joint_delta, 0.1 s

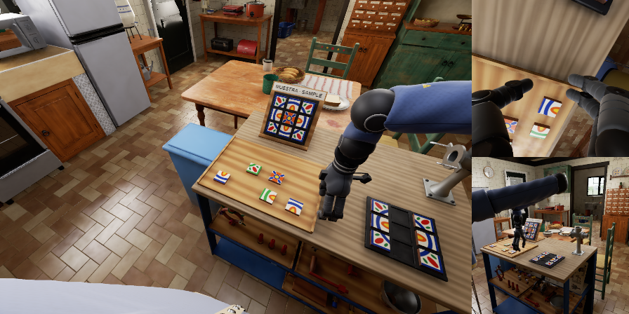R joints 107 27 -112 126 -71 5 -9, 579 -66 65, -2 -2 -100, -96 -27 2, 62, tips 0 -43 169, 15 41 171, -15 41 171. Torso joints 648. Base. Camera 129 33 646, 62 33 -71, 46 -89 0

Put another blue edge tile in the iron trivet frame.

R486447519495506500679501t500500499i500500500m500500500 B500500500
